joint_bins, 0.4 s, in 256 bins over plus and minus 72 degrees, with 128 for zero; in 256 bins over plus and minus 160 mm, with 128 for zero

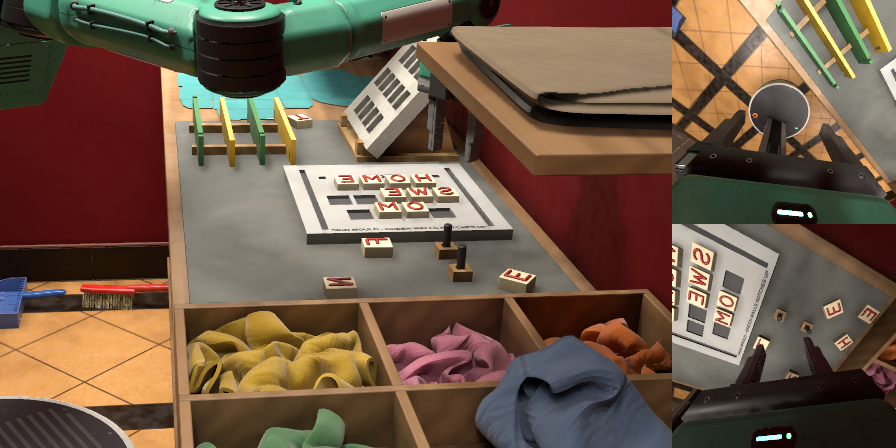R joints 81 84 -77 90 -91 94 0, 507 -626 182, 0 0 -100, 12 -99 0, 56. L joints 103 33 -79 132 109 -95 111, 359 83 284, 0 0 -100, 17 -99 0, 110. Torso joints 612. Base. Camera -531 -1686 636, 58 73 -37, 80 -60 4

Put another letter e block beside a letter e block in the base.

132 122 121 95 126 124 81 129 128 128 128 128 128 128 128 255 126 128 128 128
